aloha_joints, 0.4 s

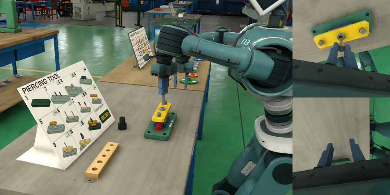R joints 83 65 -87 122 -94 89 -33, 378 -261 116, -1 0 -100, -100 -1 1, 40. L joints 105 14 -103 96 104 -80 49, 417 -1 165, -1 1 -100, -50 -87 0, 16. Torso joints 435. Base. Camera 205 1199 574, 22 -92 -34, -97 -24 3
[1.826, 0.245, -1.793, 1.680, 1.815, -1.399, 0.861, 0.15, 1.453, 1.130, -1.527, 2.123, -1.642, 1.550, -0.584, 0.37, 0.435, 0.000, 0.000, 0.000]

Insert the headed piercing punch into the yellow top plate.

[1.803, 0.252, -1.808, 1.686, 1.790, -1.381, 0.860, 0.00, 1.453, 1.131, -1.527, 2.123, -1.642, 1.550, -0.584, 0.37, 0.435, 0.000, 0.000, 0.000]
